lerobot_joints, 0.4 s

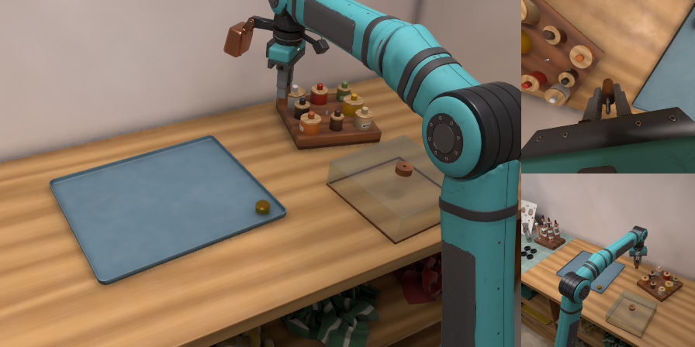R joints -17 15 78 0 87 -41, 774 225 151, 0 1 -100, -85 53 0, 21. Base. Camera -353 460 748, 80 -13 -59, -13 -99 4
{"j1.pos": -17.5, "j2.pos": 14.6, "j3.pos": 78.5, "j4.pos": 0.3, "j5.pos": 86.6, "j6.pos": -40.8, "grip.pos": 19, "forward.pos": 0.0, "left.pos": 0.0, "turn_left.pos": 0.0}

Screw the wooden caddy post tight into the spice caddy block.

{"j1.pos": -9.3, "j2.pos": 18.9, "j3.pos": 72.8, "j4.pos": -0.1, "j5.pos": 88.4, "j6.pos": -57.6, "grip.pos": 0, "forward.pos": -0.1, "left.pos": -0.1, "turn_left.pos": 0.0}
